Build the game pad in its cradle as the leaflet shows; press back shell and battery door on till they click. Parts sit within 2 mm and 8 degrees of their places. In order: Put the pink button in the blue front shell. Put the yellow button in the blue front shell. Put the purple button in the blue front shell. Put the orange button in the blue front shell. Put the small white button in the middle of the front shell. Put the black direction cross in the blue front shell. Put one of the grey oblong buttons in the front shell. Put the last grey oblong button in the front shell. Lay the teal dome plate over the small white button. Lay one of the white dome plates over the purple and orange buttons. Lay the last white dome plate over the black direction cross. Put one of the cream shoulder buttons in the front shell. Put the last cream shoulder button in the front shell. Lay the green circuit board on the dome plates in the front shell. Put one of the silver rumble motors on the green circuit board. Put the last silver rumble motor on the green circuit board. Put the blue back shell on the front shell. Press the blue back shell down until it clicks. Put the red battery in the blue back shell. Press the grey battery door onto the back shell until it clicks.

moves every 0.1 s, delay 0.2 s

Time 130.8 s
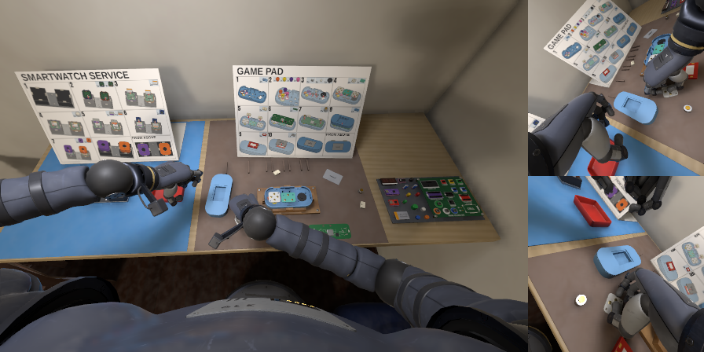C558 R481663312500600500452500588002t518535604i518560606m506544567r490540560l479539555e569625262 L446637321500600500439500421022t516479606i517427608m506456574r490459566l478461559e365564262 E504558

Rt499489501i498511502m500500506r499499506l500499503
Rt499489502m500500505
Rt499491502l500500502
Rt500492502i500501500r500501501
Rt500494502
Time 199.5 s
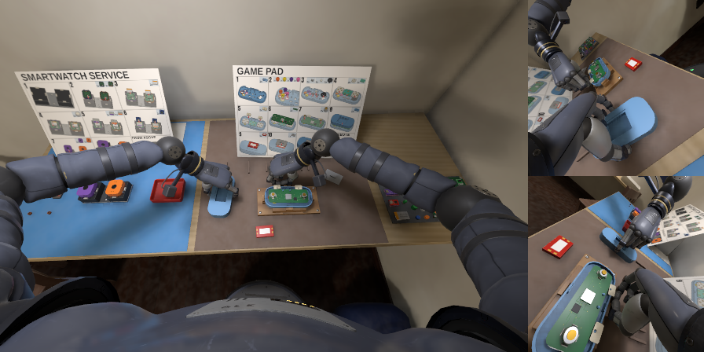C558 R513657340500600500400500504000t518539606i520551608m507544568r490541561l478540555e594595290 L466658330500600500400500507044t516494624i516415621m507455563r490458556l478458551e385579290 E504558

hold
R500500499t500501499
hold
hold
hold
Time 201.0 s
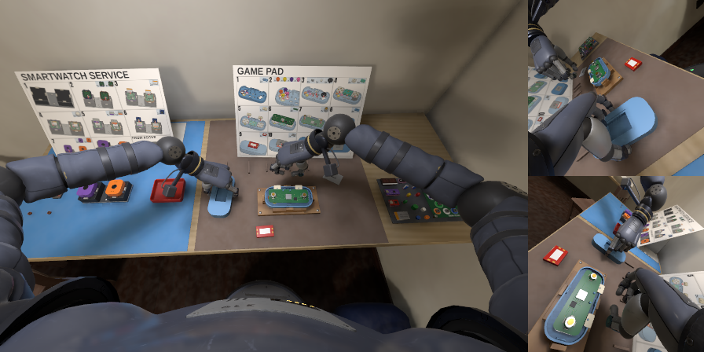C558 R520644340500600500401500513009t518530607i518564607m507544574r490540566l478539559e601590289 L466658330500600500400500507044t516494624i516415621m507455563r490458556l478458551e385579290 E504558

R555497485499520500500e541482459
R554497485499520500500e536481458
R555497486500521500500e532478457
R555497486500521500500 Lt500478499
R554497486500519500500
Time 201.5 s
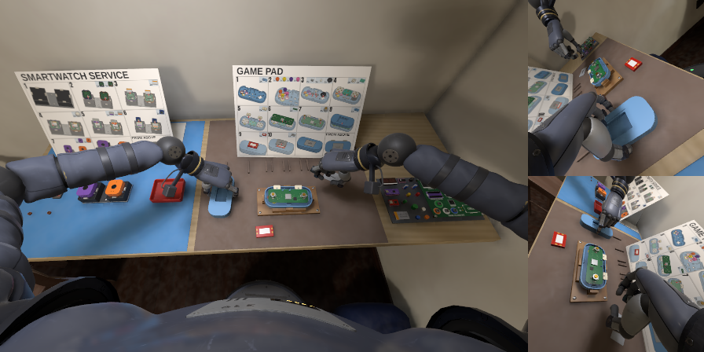C558 R549642332500600500413500550009t518530606i518564607m507544574r490540566l478539559e623582268 L466658330500600500400500507044t518494624i515415621m507455563r490457556l478458551e385579290 E504558

R545497488500516500500
R533498491500513500500
R518499496
hold
hold
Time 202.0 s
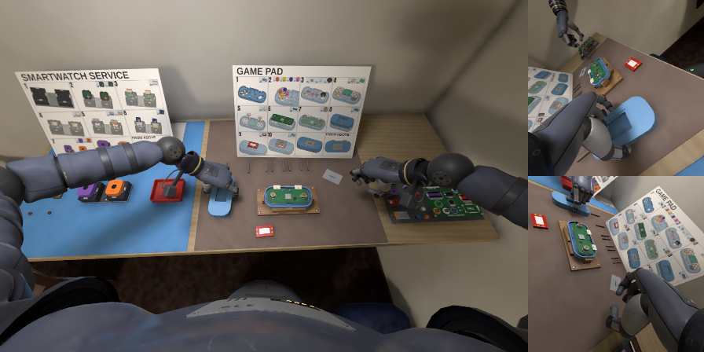C558 R573640326500600500432499573009t518530606i518564607m507544574r490540566l478539559e634570249 L466658330500600500400500507044t517494624i515415621m507455563r490457556l478458551e385579290 E504558

Lt500479498i502518498
L500497500
L500485500
L501471500500499500500
L508463500500496500500e494482503
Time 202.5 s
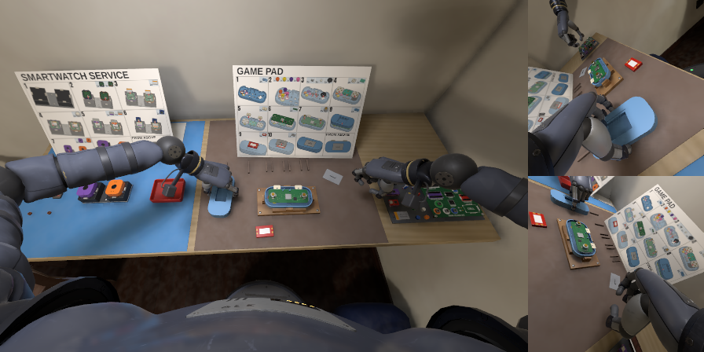C558 R573640326500600500432500573009t518530606i518564607m507544574r490540566l478539559e635569248 L466657330500600500400500507044t516494624i515415621m507455563r490457556l478458551e385579290 E504558

L516464499500492500500
R500500500500501500500 L522477498500483500500
L525490498500474500500
L527497497499471500500e507511503
L530499497499471500500
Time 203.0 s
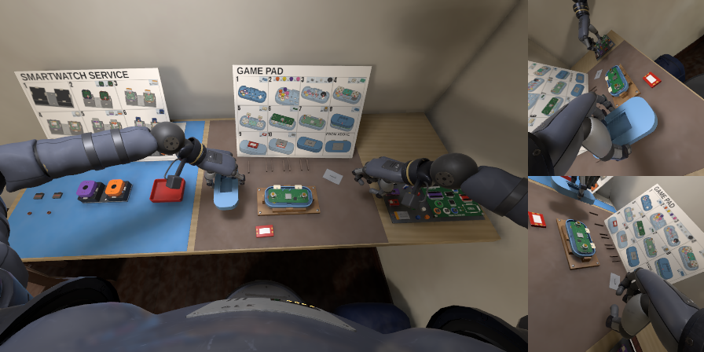C558 R573640326500600500433500574009t518530606i518564607m507544574r490540566l478539559e635569248 L473641330499600500401499488044t516494624i515415621m507455563r490457556l478458551e383572291 E504558

L532500497500470500500
L536500498501468500500
L541500498501463500500
L545499497501460500500
L546499497501459500500
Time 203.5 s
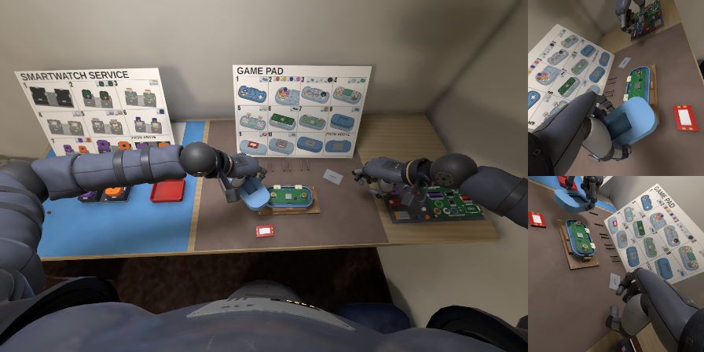C558 R573640326500600500433500574009t518530606i518564607m507544574r490540566l478539559e635569248 L490641329499600499423499436044t516494624i515415621m507455563r490457556l478458551e391582295 E504558

L543500497500458500500
L539501497500458500500e575530504
L532505496500467501500
L523511497500482501500
L513512498500493501500
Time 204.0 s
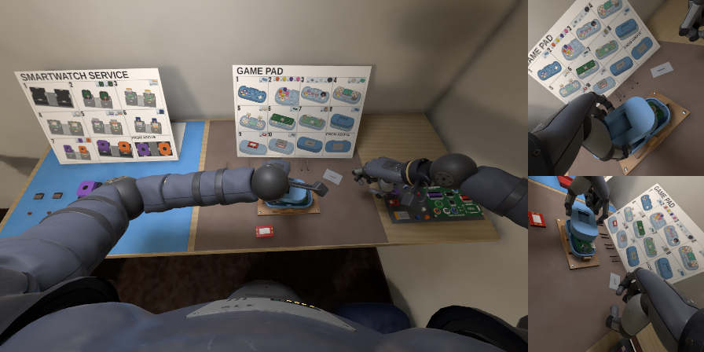C558 R573640326500600500433500574009t518530606i518564607m507544574r490540566l478539559e635569248 L513641327501600500488500401044t516494624i515415621m507455563r490457556l478458551e425604299 E504558

L504507499
hold
hold
hold
L500505500
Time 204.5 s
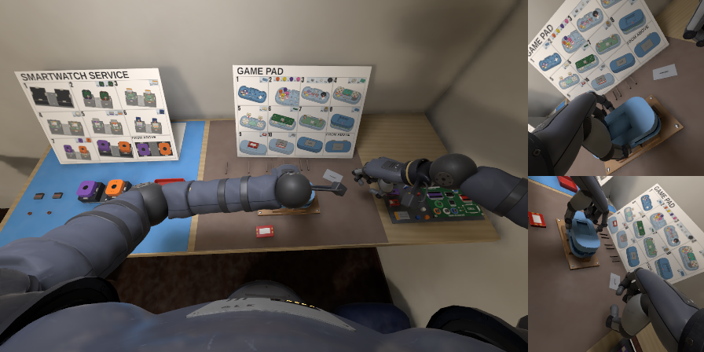C558 R573640326500600500433500574009t518530606i518564607m507544574r490540566l478539559e635569248 L518645327500600500499500400044t516494624i515415621m507455563r490457556l478458551e437608298 E504558

L500510501500501500500
L499511501
L499508500
hold
hold
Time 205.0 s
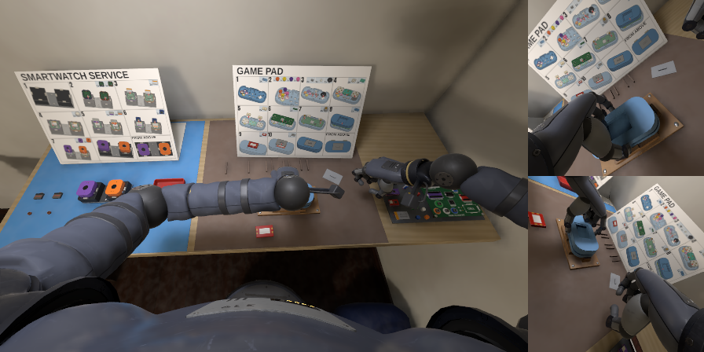C558 R573640326500600500433500574009t518530606i518564607m507544574r490540566l478539559e635569248 L518648327500600500498500400044t516494624i515415621m507455563r490457556l478458551e437608297 E504558

hold
L499504500t500490500i501510500
Lt501500500i500500501
Lt502501501i500498503
Lt501502501i500497504
L500501500t501503501i500497503
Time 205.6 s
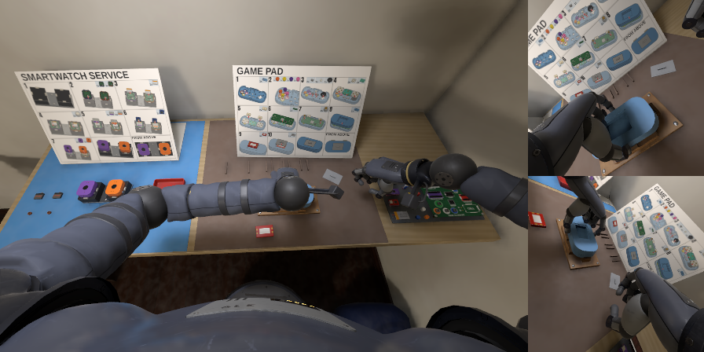C558 R573640326500600500433500574009t518530606i518564607m507544574r490540566l478539559e635569248 L518649327500600500498500400046t516495623i516414621m507455563r490457556l478458551e436609297 E504558

Li500498502
Lt499501500
Li500498500m500501505r500502504l500501501
Lt498500500i500497500m500502507r500501504l501502505
Lt499501500m500501508r500502507l500501504
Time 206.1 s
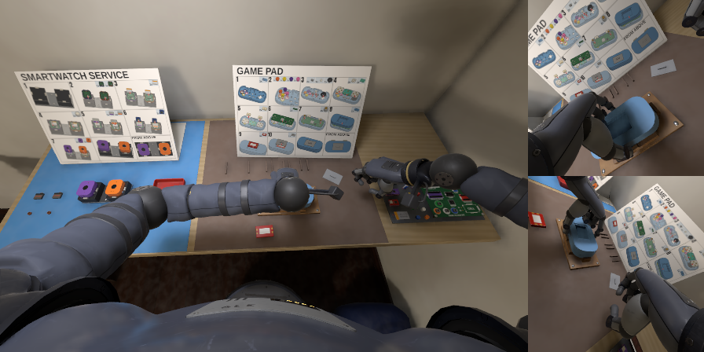C558 R573640326500600500433500574009t518530606i518564607m507544574r490540566l478539559e635569248 L518649327500600500498500400051t517499625i515410626m507455563r490457556l478458551e436609297 E504558

Lm500500506l500501503
Lm500500505r500500504l500500502
Lr500500502
Lr500500502l500500502
L500496500r500500502
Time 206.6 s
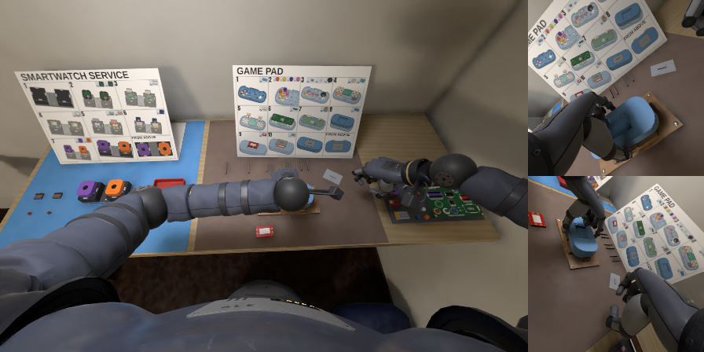C558 R573640326500600500433500574009t518530606i518564607m507544574r490540566l478539559e635569248 L518649327500600500498500400053t515499624i515407626m507456573r490459564l478460556e436609297 E504558

L499490500r500500502l500500502
L499486500
L499486499
L500490499
L500495500l501501501
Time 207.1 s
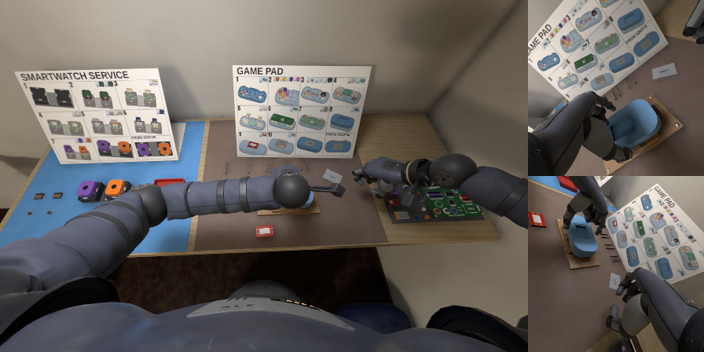C558 R573640326500600500433500574009t518530606i518564607m507544574r490540566l478539559e635569248 L518645327500600500498500400053t515499624i515407626m507457574r490460566l478460559e436608298 E504558

hold
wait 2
L500501500t500496498i500506495
L500502500t501491492i500511488
L500502499t500488485i500513483
L499502499t500489485i501510487
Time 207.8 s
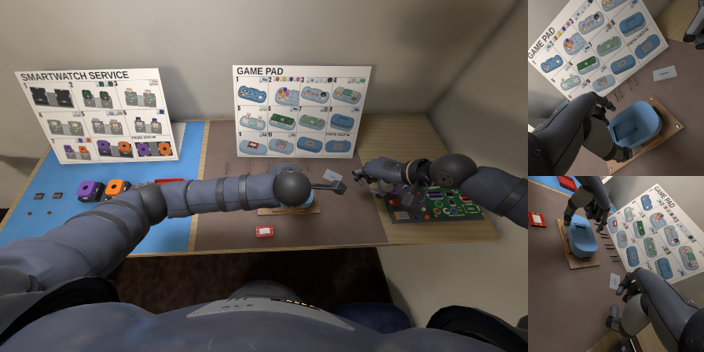C558 R573640326500600500433500574009t518530606i518564607m507544574r490540566l478539559e635569248 L518643327500600500498500400051t515499624i515409625m507457574r490460566l479461560e437607298 E504558

L499505500t500495491i501503493e499498501
L500508500i500499500
L500510500t500497498i500501500
L500511500t500497498
L500509500
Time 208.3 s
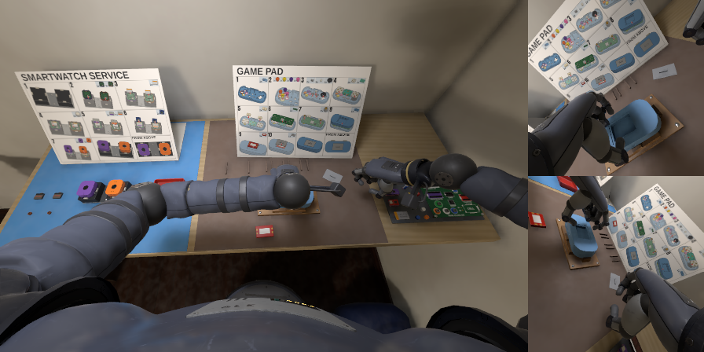C558 R573641326500600500433500574009t518530606i518564607m507544574r490540566l478539559e635569248 L518646327500600500498500400030t516485608i516422608m507457574r490460566l479461560e436608298 E504558

L500507500i500501499
L499506500
L499508499
L500510499
L499513500
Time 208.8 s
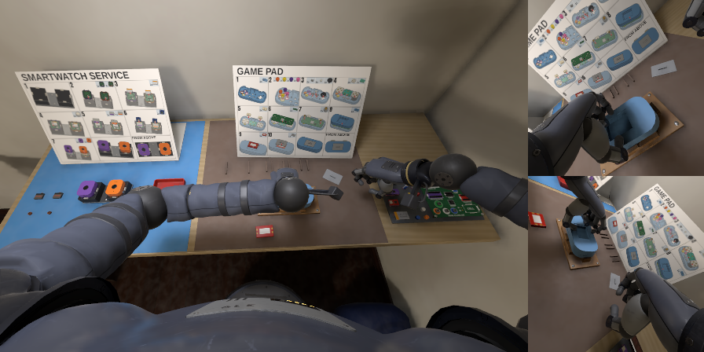C558 R573641326500600500433500574009t518530606i518564607m507544574r490540566l478539559e635569248 L518649327501600500498500400026t516482606i516424607m507457574r490460566l479461560e436609297 E504558

L499515500
L499516500t501501501i500501502
R501501502
hold
Lt502502501
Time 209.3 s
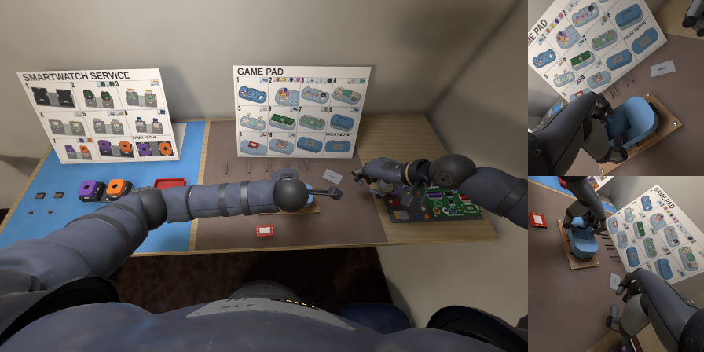C558 R573640327500600501433500574009t518530606i518564607m507544574r490540566l478539559e635569249 L518650328501600500498500400025t515481606i516424606m507457574r490460566l479461560e437609298 E504558

hold
Li500501503
hold
L499515500t503502502
L499506500
L499497499
L499495499
L498495498t500500499
L495488494t499499499i500500499e496496504
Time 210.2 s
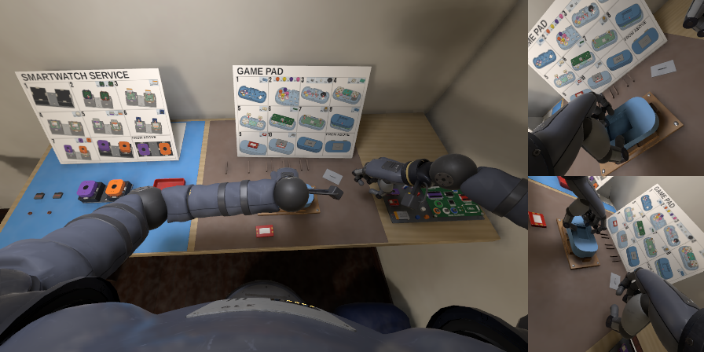C558 R573641326500600500433500574009t518530606i518564607m507544574r490540566l478539559e635569247 L518649327501600500498500400027t518483608i517425609m507457574r490460566l479461560e436609297 E504558

L490481488500499499500t498499499i500500498e491496503
L480485476500497496500e480503493
L471495464500495494500e469510482
L466500458500494494500e465511476
L466503458500494494500e465509474
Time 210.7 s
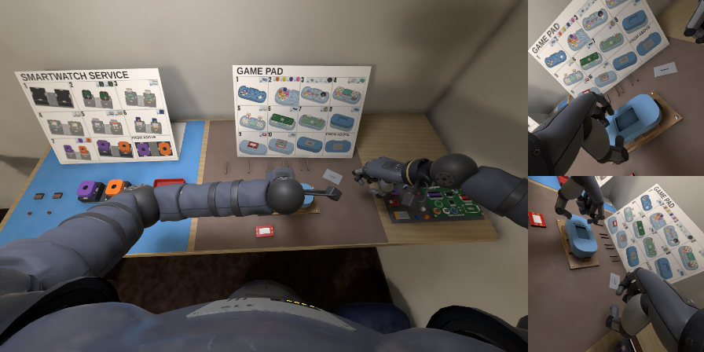C558 R573640326500600500433500574009t518530606i518564607m507544574r490540566l478539559e635569247 L513642321503600500500500400026t516482607i516425608m507457574r490460566l479461560e431609296 E504558

L472515465500496495500e468508474
L481528475500497496500e474507475
L490532487e484505482
L497528496e493503489
L500517500e498501495
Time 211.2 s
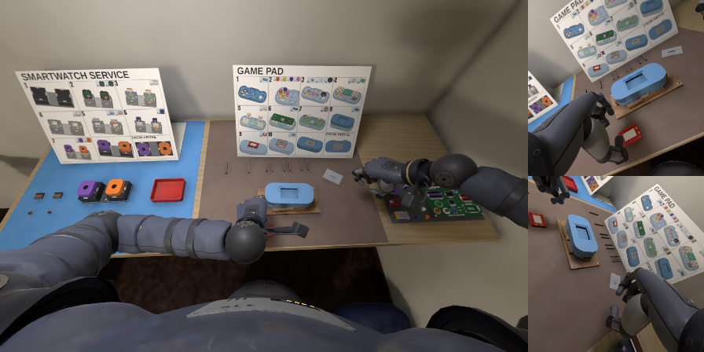C558 R573640326500600500433500574009t518530606i518564607m507544574r490540566l478539559e635569248 L499648302514599501509500400026t516482607i516425607m507457574r490460566l479461560e414613283 E504558

hold
hold
hold
L503508500t500498500i500501500
L506515500t500495499i500505499m500500499r500500498l500500499
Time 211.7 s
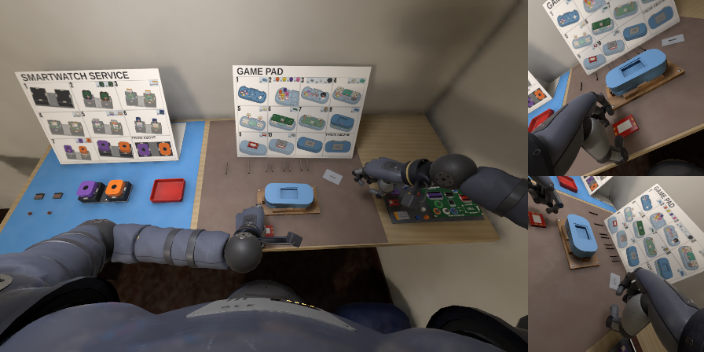C558 R573641326500600500433500574009t518530606i518564607m507544574r490540566l478539559e635569248 L498656301514599501509500400026t516482607i516425607m507457574r490460566l479461560e412614280 E504558

L506515500t500498500i500502500m499500500r500500499l500499500
L503511500t501494499i501505499m500500498r500500498l500499498
L500506500t500501500i500501500m500500501r500500501l500500501
Lt501497499i501505499m500500499r500500499l500500499
Lt500502500i500498501m500500501r500500501l500501501
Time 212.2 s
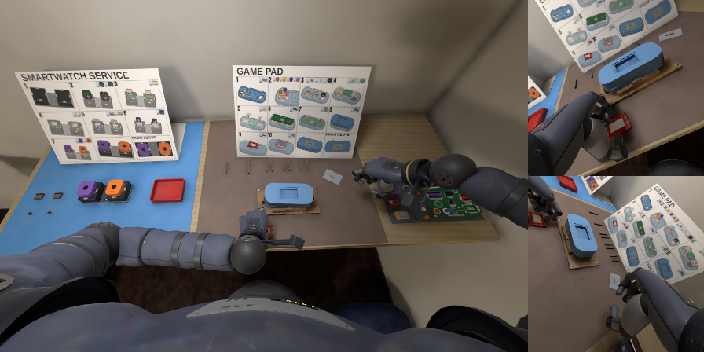C558 R573641326500600500433500574009t518530606i518564607m507544574r490540566l478539559e635569248 L500662301514599501509500400021t516478606i517428607m506457573r490460565l479460559e414616278 E504558

L500500500
Li500503501
hold
hold
hold
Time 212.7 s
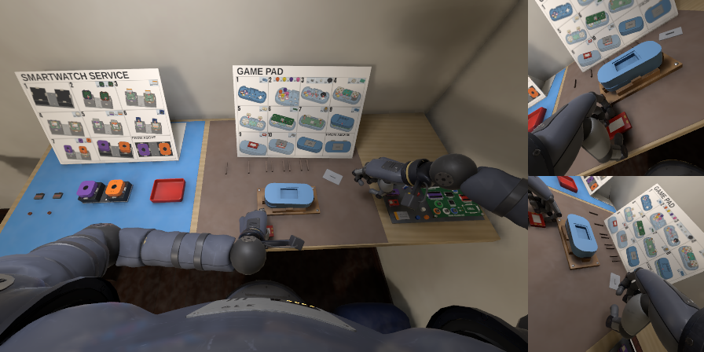C558 R573641326500600500433500574009t518530606i518564607m507544574r490540566l478539559e635569248 L500663301514599501509500400020t517478606i517429608m506457574r490460566l479461559e414616278 E504558

Lt500496500i500503499
Lm500500498r500500498l500499498
Lt501495499i501504498m500500497r500500497
Lt500496499i501505498m500500497l501500497
Lt500496498i501507497m500500497r500500497l501500498
Lt500495498m500500497r500500497l501499498
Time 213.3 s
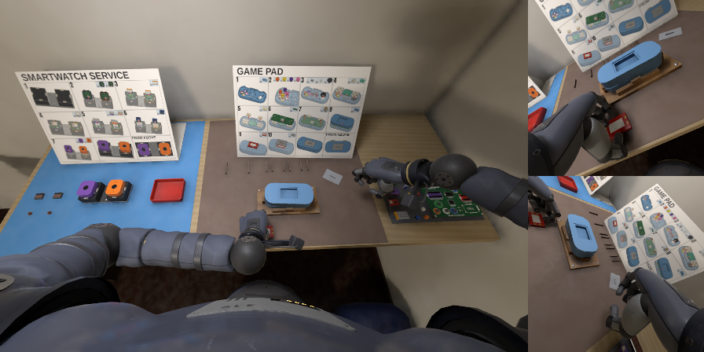C558 R573641326500600500433500574009t518530606i518564607m507544574r490540566l478539559e635569248 L500662301514599501509500400017t517477607i517432608m506457572r490460564l478461558e414616278 E504558

Li501508497m500500497l500499498
L500499501
L500487501t500493497i502509496m500500497r499499498l500500498
L501473501e503496509
L504462505t500492497i502511496m500500497r500499498l500499498e508495516
L509459513e514494519
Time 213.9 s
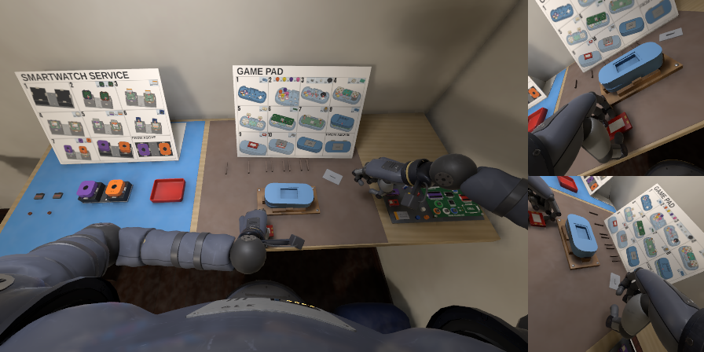C558 R573641326500600500433500574009t518530606i518564607m507544574r490540566l478539559e635569248 L500660301514599501509500400017t517477607i517432608m506456567r490459560l479460554e414616279 E504558

L519471525500503500500i502511495m500499498r500499498l500499498e519493522
L527487537500505500500e522491523
L530496543500506500500e523491522
L530499542500505500500t500491496i501511495m500499499r500499499e523490520
L523504532500504500500
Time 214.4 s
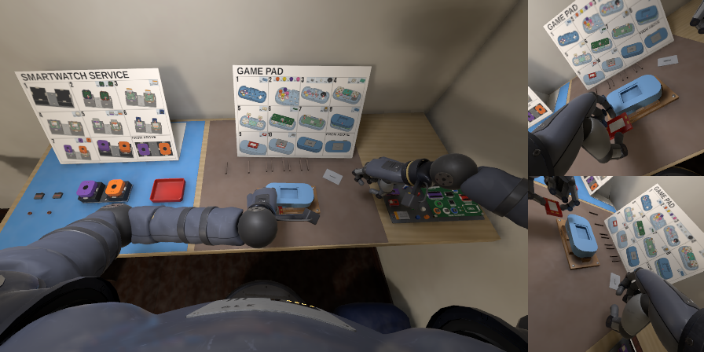C558 R573640326500600500433500574009t518530606i518564607m507544574r490540566l478539559e635569248 L507644311514599501505500400017t517477607i518433608m506456564r490458557l478459552e422612289 E504558

L515508521500503499500
L507507510
L502502503
L500500500501500500500
hold
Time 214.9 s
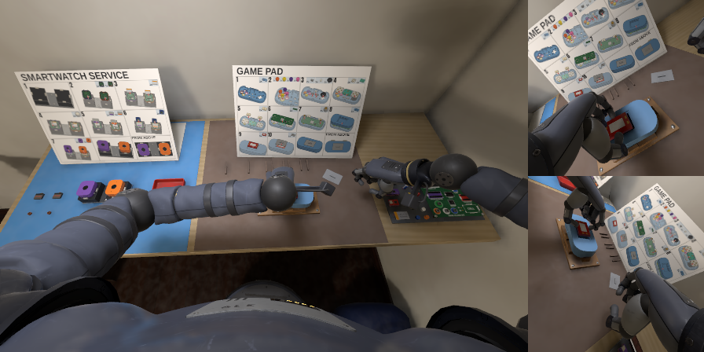C558 R573641326500600500433500574009t518530606i518564607m507544574r490540566l478539559e635569247 L518647326514599499499499400018t517477607i517433608m506455563r490457556l478459551e430609295 E504558

L500501500
L500503501500501500500
L500505502
L500506501
L500505500
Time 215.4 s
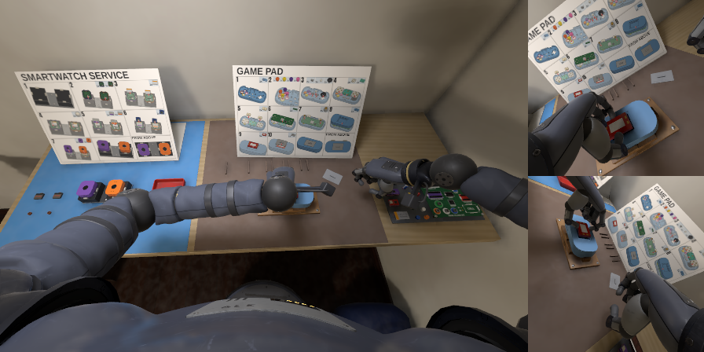C558 R573641326500600500433500574009t518530606i518564607m507544574r490540566l478539559e635569248 L518647327514599500498500400018t517477607i517433608m506455563r490457556l478459551e430609295 E504558

L500503500
hold
hold
L499501499
hold
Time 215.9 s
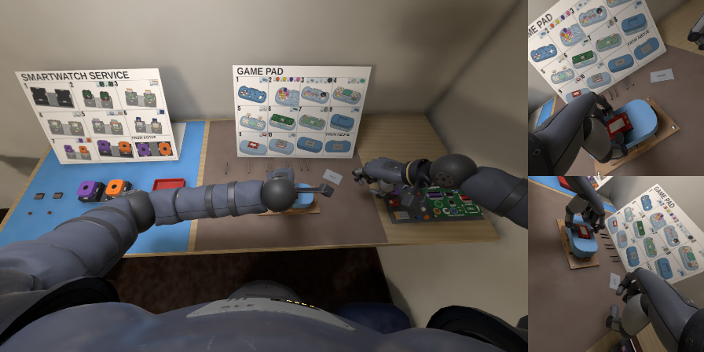C558 R573640326500600500433500574009t518530606i518564607m507544574r490540566l478539559e635569248 L518649327514599500498500400018t517477607i517433608m506455563r490457556l478459551e430610295 E504558

L499501500500501500500
L500501501500502500500
hold
L501501500
L501501500500499500500
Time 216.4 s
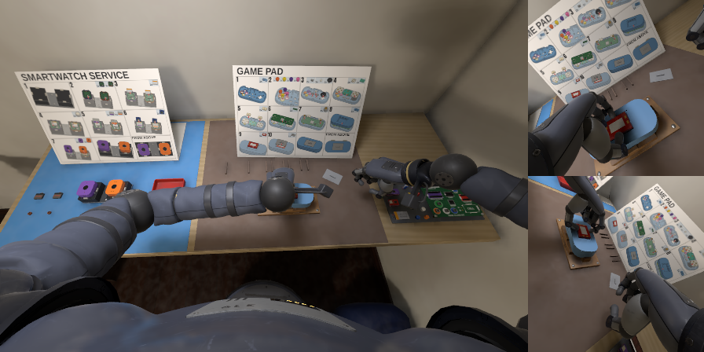C558 R573640326500600500433500574009t518530606i518564607m507544574r490540566l478539559e635569248 L518649327514599500496501400018t518477607i517433608m506455563r490457556l478459551e429609295 E504558

L501501499500498500500
L501501498
L500501498499502500500
L499501498
hold
